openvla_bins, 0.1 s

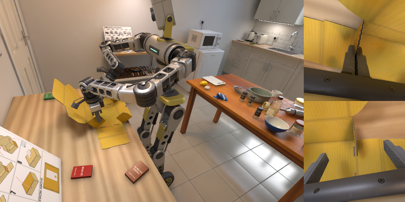R -337 -49 1005, -63 76 18, -50 -57 65, 110. L -282 99 842, 5 83 55, -45 -47 76, 2. Base. Camera 1466, 10 -85 -53

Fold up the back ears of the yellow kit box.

133 122 128 143 115 114 255 128 128 128 128 128 128 0 128 128 128
